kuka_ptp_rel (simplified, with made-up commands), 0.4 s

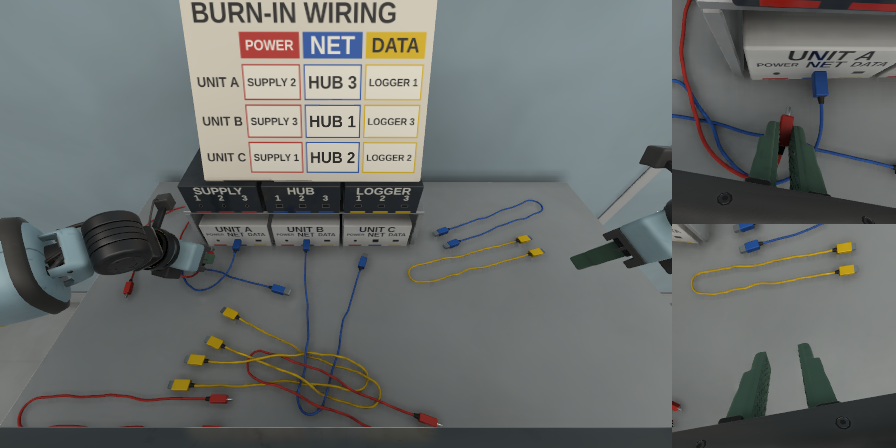R joints 101 87 -74 127 86 -78 21, 410 -383 199, 29 10 -95, 34 -94 0, 28. L joints 85 63 -83 116 50 -58 47, 512 280 53, 49 -13 -86, -26 -97 0, 11. Torso joints 452. Base. Head 0 48. Camera 165 0 545, 67 0 -74, 0 -100 0

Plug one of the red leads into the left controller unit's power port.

R: PTP_REL {A1 -0.10, A2 0.00, A3 -0.11, A4 0.00, A5 -0.08, A6 0.10, A7 0.01}
L: PTP_REL {A1 -2.45, A2 -6.01, A3 1.05, A4 -3.80, A5 -6.99, A6 -6.57, A7 14.45}
L: GRIP(0.4)
